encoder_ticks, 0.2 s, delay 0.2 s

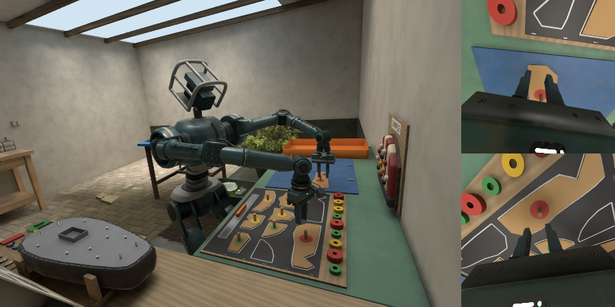R joints 92 -1 -111 47 -73 77 -132, 578 -12 84, -1 0 -100, -4 -100 1, 29. L joints 107 66 -124 87 98 -72 -59, 466 437 85, -1 1 -100, -98 -22 0, 29. Torso joints 397. Base. Camera 962 -719 559, -69 68 -25, 71 69 -10
3098,2038,783,2580,1214,2922,543,29,3263,2797,638,3038,3162,1223,1372,29,397,0,0,2048

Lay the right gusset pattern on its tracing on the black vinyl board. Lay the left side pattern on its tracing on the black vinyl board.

3099,2037,782,2581,1213,2921,546,29,3263,2798,638,3037,3163,1224,1370,29,397,0,1,2051
